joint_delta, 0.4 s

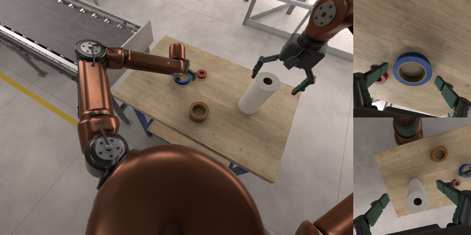R joints 110 50 -81 74 -68 98 -131, 581 -94 331, 0 0 -100, 0 100 0, 138. L joints 74 69 -85 106 67 -61 69, 675 337 25, 33 5 -94, -15 99 0, 137. Torso joints 398. Camera 81 31 817, 37 22 -90, 50 -86 0

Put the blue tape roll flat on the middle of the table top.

L494495498495488505504459
